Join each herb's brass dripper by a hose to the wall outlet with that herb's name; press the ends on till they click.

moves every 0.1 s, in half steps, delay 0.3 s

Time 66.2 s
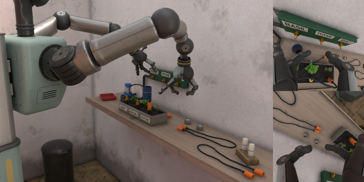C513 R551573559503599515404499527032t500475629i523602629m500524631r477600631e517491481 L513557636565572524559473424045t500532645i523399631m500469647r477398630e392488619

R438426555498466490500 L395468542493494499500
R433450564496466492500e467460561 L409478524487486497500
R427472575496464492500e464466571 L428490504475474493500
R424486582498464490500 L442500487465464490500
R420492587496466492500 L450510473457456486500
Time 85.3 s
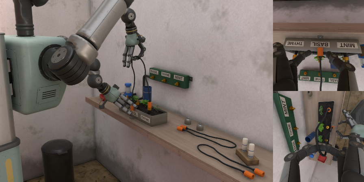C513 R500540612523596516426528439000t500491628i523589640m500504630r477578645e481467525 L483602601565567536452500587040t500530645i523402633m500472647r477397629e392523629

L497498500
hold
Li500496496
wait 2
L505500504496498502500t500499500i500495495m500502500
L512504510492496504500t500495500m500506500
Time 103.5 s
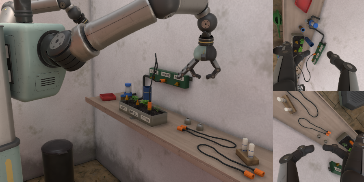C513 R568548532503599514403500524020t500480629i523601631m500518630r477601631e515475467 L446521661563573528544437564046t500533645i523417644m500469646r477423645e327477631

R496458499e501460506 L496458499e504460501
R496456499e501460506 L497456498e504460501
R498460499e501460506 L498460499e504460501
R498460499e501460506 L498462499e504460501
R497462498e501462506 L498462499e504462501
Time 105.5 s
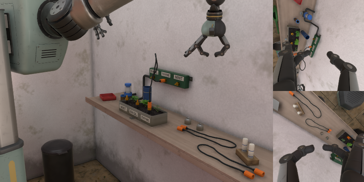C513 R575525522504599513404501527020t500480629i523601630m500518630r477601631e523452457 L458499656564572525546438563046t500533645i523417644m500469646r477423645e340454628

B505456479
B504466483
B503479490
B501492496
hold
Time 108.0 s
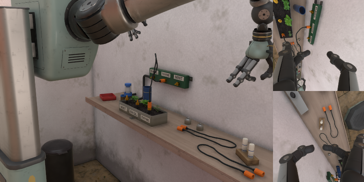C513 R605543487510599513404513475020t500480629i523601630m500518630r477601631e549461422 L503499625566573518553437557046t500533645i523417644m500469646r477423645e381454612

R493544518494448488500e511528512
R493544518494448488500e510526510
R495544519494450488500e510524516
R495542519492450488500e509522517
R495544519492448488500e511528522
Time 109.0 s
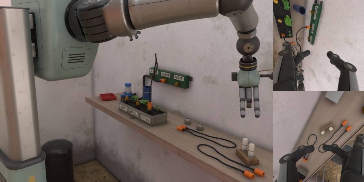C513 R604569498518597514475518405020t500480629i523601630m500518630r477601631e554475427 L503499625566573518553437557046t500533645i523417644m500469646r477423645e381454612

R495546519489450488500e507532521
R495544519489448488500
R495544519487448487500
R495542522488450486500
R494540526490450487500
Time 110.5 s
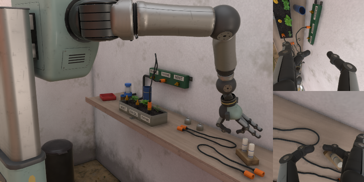C513 R601607519528595515584483448020t500480629i523601630m500518630r477601631e557491453 L503499625566573518553438557046t500533645i523417644m500469646r477423645e381454612

hold
hold
hold
hold
R500498497
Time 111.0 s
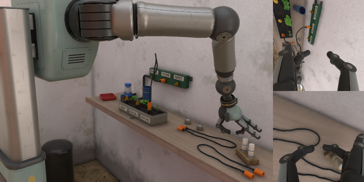C513 R601607519528595515584483448020t500480629i523601630m500518630r477601631e557492453 L503499625566573518553437557046t500533645i523417644m500469646r477423645e381454612

R501498496
hold
hold
hold
R502510501498500503500
R506524502495500509500
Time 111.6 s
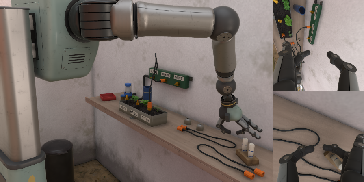C513 R602607519528595515584483448020t500480629i523601630m500518630r477601631e557492453 L503499625566573518553437557046t500533645i523417644m500469646r477423645e381454612

R513540503492502514500
R516550503490502515500
R512548502490502512500
R506536499494500508500
R501524498498500503500
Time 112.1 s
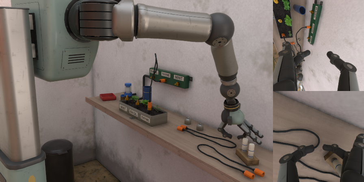C513 R604614519521597511584488448020t500480629i523601630m500518630r477601631e556496460 L503499625566573518553437557046t500533645i523417644m500469646r477423645e381454612

R500514497
R498506499
R497504498
hold
Rt500499501 L501500498
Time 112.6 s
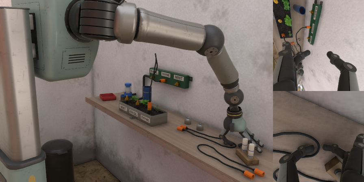C513 R605622520516599507585490448019t500481629i523601630m500518630r477601631e552505470 L503498625566573518553437557046t500533645i523417644m500469646r477423645e381454612

hold
hold
R498500496t500500501m500498500r500502498
Rt500504501m500495500
hold
Rm500495500
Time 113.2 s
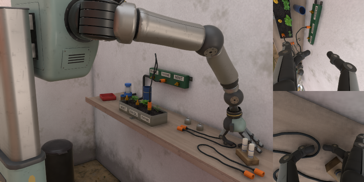C513 R605622520516599507585490448019t500481628i523601630m500518630r477601631e552505470 L503499625566573518553437557046t500533645i523417644m500469646r477423645e381454612

Rt500503501m500495500
Rt500503501m500495500
Rm500495500
R501498496t500503500m500495500
R500496497t500504500m500495500
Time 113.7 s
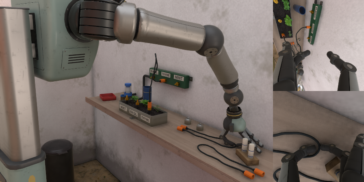C513 R605622520516599507585490448008t500486629i523601630m500511631r477600631e552505470 L503499625566573518553437557046t500533645i523417644m500469646r477423645e381454612

R500492497t500504500m500495500
R497482498t500504500m500495500
R496470499t500505499m500494499
R493458502t500502499m500497498
R491448505t500504497i500500499m500493495r500501499
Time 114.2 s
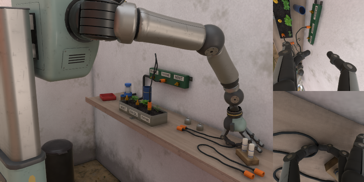C513 R606621520516599506585490448000t500489630i523601630m500506632r477600631e553505470 L504499625566573518553438557046t500533645i523417644m500469646r477423645e381454612

R488438506501500498500t500506495i500497502m500490493r500498502
R485430506t500507495i500494505m500488492r500495504
R480420509501500498500i500494505r500493505
R477410512502500497500i500495503r500493505
R469406516504500495500i500496502r500493505
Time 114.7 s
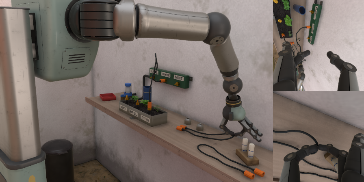C513 R603608521517598507585489448000t500489630i523597634m500506632r477599633e555496465 L503499625566573518553437557046t500533645i523417644m500469646r477423645e381454612

R463404521504500495500i500497502r500493504
R457406525504500495500i500493504r500493504
R452410528505498497500r500495503
R445416533507498495500i500495503r500494503
R439420538505500494500i500496502e490454510
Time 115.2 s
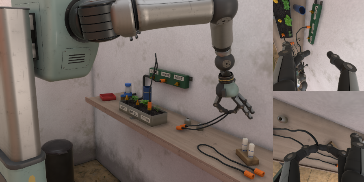C513 R596583526521597510584488447000t500489630i523590639m500506632r477587641e556480457 L503499625566573518553437557046t500533645i523417644m500469646r477423645e381454612

R435424540505500494500e488454518
R435428540505500494500r500497501
R437430537505500494500i500498501r500497501
R440428534507500495500i500498501
R438432522507502495500i500498501
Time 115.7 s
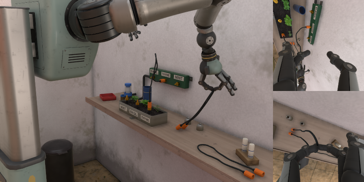C513 R580561536526595516584486447000t500489630i523582644m500506632r477581644e554467456 L503499625566573518553437557046t500533645i523417644m500469646r477423645e381453612

R437440511507506498500
R435444502508510499500
R435452489507512501500i500499500
R433458477506516502500e484464495
R431462468507520503500i500499500e475448490
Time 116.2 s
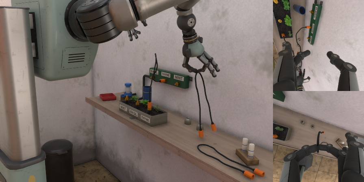C513 R563544543531593521581485443000t500489630i523580645m500506632r477578645e550457458 L503499625566573518553437557046t500533645i523417644m500469646r477423645e381454612

R431472458508522506500i500499500e470440483
R428480453509524507500e475454480
R430488449507524508500e487476484
R436496452507524508500e492486491
R444500461507522508500e487480494
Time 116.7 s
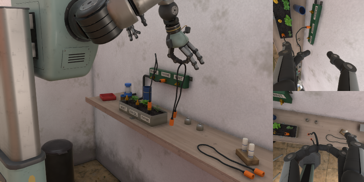C513 R545534535533592522570492429000t500489630i523578645m500506632r477578645e544445455 L503499625566573518553437557046t500533645i523417644m500469646r477423645e381454612

R451500466505518507500e478472495
R461498472503512505500e483478496
R469498478502510504500
R480500487500506503500
R489500491500502503500
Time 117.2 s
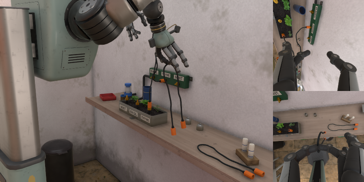C513 R529533525532592521554501416000t500489630i523578645m500506632r477578645e540438451 L503499625566573518553438558046t500533645i523417644m500469646r477423645e381454612

hold
hold
hold
hold
hold
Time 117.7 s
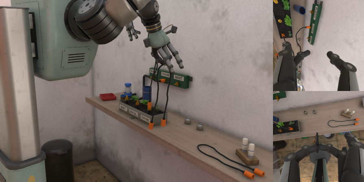C513 R525533522531593521551502414000t500489630i523578645m500506632r477578645e538436451 L503499625566573518553438558046t500533645i523417644m500469646r477423645e381454612

hold
hold
B500503500
B500512500
B500524500
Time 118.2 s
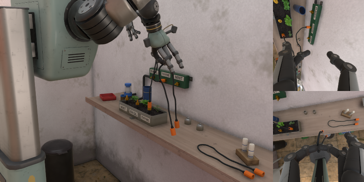C513 R525533522531593521551502414000t500489630i523578645m500506632r477578645e538436451 L503499625566573518553437557046t500533645i523417644m500469646r477423645e381454612

B500535500
B501544500
B501552500
B500556501
B500559501
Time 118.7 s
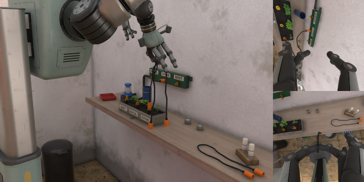C513 R518533530530593521551503414000t500489630i523578645m500506632r477578645e532436458 L496498633566573519553437557046t500533645i523417644m500469646r477423645e375454619

R498498496501502498500 B501558500
B501555500
R501498496500500500500 B500550500
B500543501
B500534501
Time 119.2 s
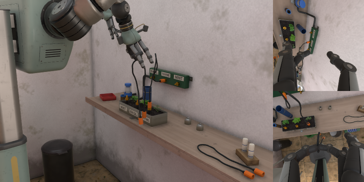C513 R496533555532593521551502414000t500489630i523578645m500506632r477578645e512436481 L474499658566573518553437558046t500533645i523417644m500469646r477423645e354454642

B500523500
R503500493 B500511500
hold
hold
hold
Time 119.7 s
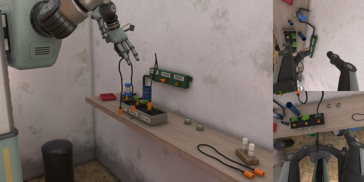C513 R483533570531593521551502414000t500489630i523578645m500506632r477578645e497436497 L461499673566573518552438558046t500533645i523417644m500469646r477423645e340453658

hold
hold
hold
hold
hold
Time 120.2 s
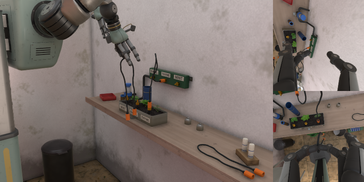C513 R484533569531593521551502414000t500489630i523578645m500506632r477578645e497436498 L462499672566573519553437558046t500533645i523417644m500469646r477423645e340454658

hold
hold
hold
hold
hold
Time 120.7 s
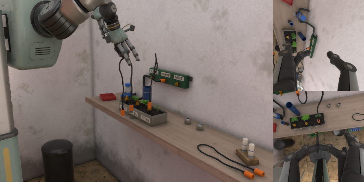C513 R484533569531593521551502414000t500489630i523578645m500506632r477578645e497436498 L461499672566573519553437558046t500533645i523417644m500469646r477423645e339454658

hold
R497500500502502501500 L493516492496496499500t500503500i500481486m500497500r500475484
R496502505502506501500 L484538488491492498500i500479484m500496500r500480488
R493506512503508502500 L474568482485486496500t500503500r500482488
R488510518503512502500 L466592475481480495500i500492493r500492494
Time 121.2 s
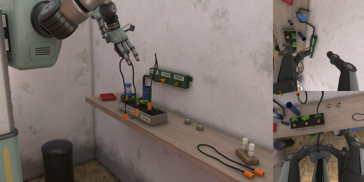C513 R484533570531593521550503414000t500489630i523578645m500506632r477578645e497436498 L461500672566573518552438559047t500533645i523414642m500469646r477418643e339454659

R485512522505516504500 L460606470478476492500r500494496e468550511
R484514526505520507500 L455612469477474494500
R482518532507522508500 L457614468477476494500
R481520536508526506500 L459614468475476493500i500497497
R479524542508530509500 L458614466474474494500
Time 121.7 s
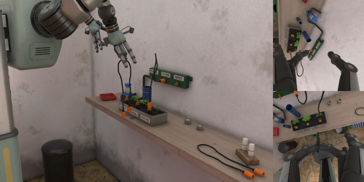C513 R481536575530593520538507408000t500489630i523578645m500506632r477578645e496437507 L452525666566573518535449578053t500536645i523399631m500465646r477397629e330467662

R478526547510532510500 L455614467474474494500r500498498e470550499
R477526548510534510500 L453612465477476494500e474548497
R477526548510534510500 L450610463477476494500e471550495
R475526547508534509500 L450606463477476494500e472550493
R475526547509534507500 L448606463477476494500e475544493
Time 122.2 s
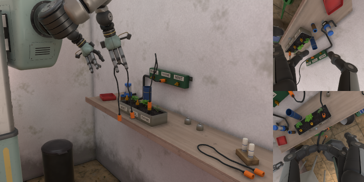C513 R476543587529594519513516402000t500489630i523578645m500506632r477578645e495440519 L441555658566573517514466593053t500536645i523399631m500465646r477399631e323480662

R476526550511534509500 L446608462474476494500
R475524547510534510500 L452602464477476494500
R474524546508536509500 L457592468481478495500
R471520543508534509500e474522551 L466568475485484496500e491540493
R465516541508534509500 L480540484490492497500e493530492
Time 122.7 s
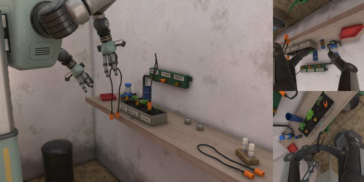C513 R468551602526595518475524406000t500489630i523578645m500506632r477578645e490448539 L426588648566573515487491599053t500536645i523399631m500465646r477399631e315495660

R463514537508536509500 L490518490494496498500e498516496
R467512535508534509500 L497504495e498506499
R475508534508528506500 Le500502500
R482504535506524505500
R489502532505522507500
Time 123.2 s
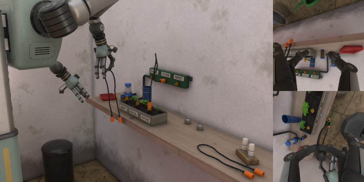C513 R460556613525596516446527420000t500489630i523578645m500506632r477578645e484453549 L421599644567573514479500598053t500536645i523399631m500465646r477399631e314502658

R498500532503518505500
R506498531505514504500 L501498496
R516498528503510502500 L510502488500498500500e513512503
R523498526502508501500 L522506476501496498500e523524506
R527498521 L540514460502492497500e552542511
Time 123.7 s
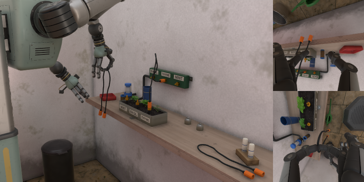C513 R457557624523596515429527435000t500489630i523578645m500506632r477578645e479458556 L421599644567573514479500598053t500536645i523399631m500465646r477399631e314502658

R528498520503502500500 L558522444502488497500e579554517
R526498516 L569526433501486496500e601566512
R524498512 L574528426502486494500e610576501
R518498507 L573526425503486493500e611580486
R510498503500500500500 L572526427503486493500e610578475
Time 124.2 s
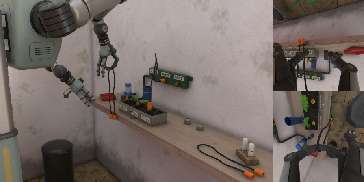C513 R464557631523596516426528439000t500489630i523578645m500506632r477578645e478460558 L431603635567572520472500596053t500536645i523399631m500465646r477399631e325510661

L557520441502488494500
R498498499 L542514454502492497500
L523508475501496498500
L509502489
hold
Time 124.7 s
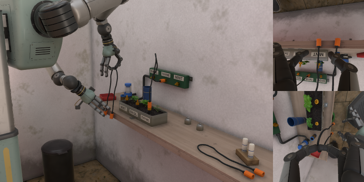C513 R467557633523596516426527439000t500489630i523578645m500506632r477578645e478461559 L450610618568568529460500592053t500536645i523399631m500465646r477399631e353530657

hold
hold
hold
hold
hold
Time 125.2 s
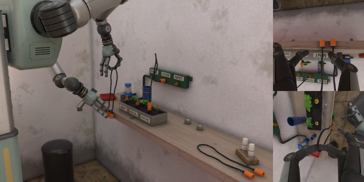C513 R467557633523596516426528439000t500489630i523578645m500506632r477578645e477461559 L452611616568567530459500591053t500536645i523399631m500465646r477399631e358533655

L502500494
hold
hold
hold
Rt500509494i500502499m500486491r500502499 L503510500498494503500t500497500i500498498m500503500r500498498
Rt500514491i500504498m500479484r500504498 L509522505495488509500t500495500m500505500
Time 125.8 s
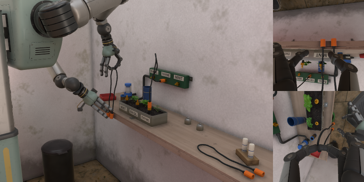C513 R467557633523596516426528439000t500489630i523578645m500506632r477578645e477461559 L452611615568567530459500591053t500536645i523399631m500465646r477399631e358534654

Rt500518486i500503499m500472476r500503499 L517536511490484515500
Ri500501500r500501500 L525544517488480518500t500495500m500505500
Rt500518486i500498501r500498501 L528538522490482515500t500495500m500505500
L529526521494488511500t500495500m500505500
Rr500497501 L522512515t500495500m500505500
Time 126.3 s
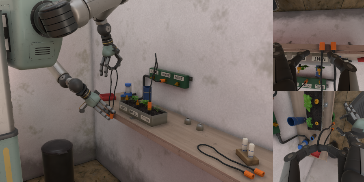C513 R467557633523596516426528439000t500490630i523580644m500506632r477581644e477461559 L455616617561572532452501588046t500533645i523400631m500469646r477400631e357538652

Ri500499501 L513502506t500495500m500505500
L506498502t500495500m500505500
Lt500495500m500505500
Ri500499500 Lt500496500m500505500
Lt500496500m500505500
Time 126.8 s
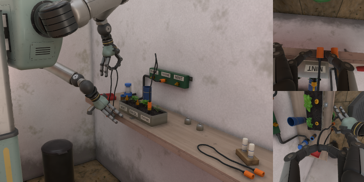C513 R467557633523596516426528439000t500490630i523579645m500506632r477578645e477461559 L461622622551579534444501583033t500526645i523400632m500476646r477400631e357547645

Lt500496500m500505500
Lt500496500m500505500
R502496497 Lt500496500m500505500
R502494497 L501496496t500499500m500501500
R508488496 L505486491t500490496i500499499m500516493r500499499
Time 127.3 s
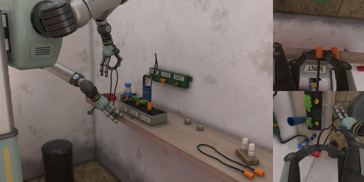C513 R467557633523596516426528439000t500490630i523578645m500506632r477578645e477461559 L461622623552579534444501583020t500521645i523400632m500483646r477400631e357547645

R514484498 L509474482t500480491i500502501m500531483r500502502
R521476499 L517456470t500472485i500505504m500539474r500505504
R524472499 L523440459t500473486i500506505m500537476r500507505
R528468500 L526430454501504498500t500473486i500504503m500538476r500507505
R531466499 L529428454502510497500i500503502r500507505
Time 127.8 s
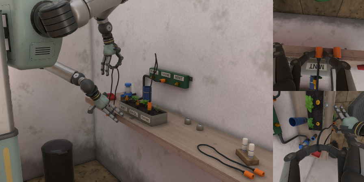C513 R469555633523596516426528439000t500490630i523578645m500506633r477578645e478460558 L462620621552579534444501583013t500518644i523402633m500487646r477401632e358547644

R531464499 L534430461502514494500i500503502r500507504
R533464501 L542436470503518493500r500506504
R528468500 L557448487505522491500i500503502r500505503
R526472500500500500500 L570456499506522489500r500505502
R521476499 L575460509506520489500r500503501
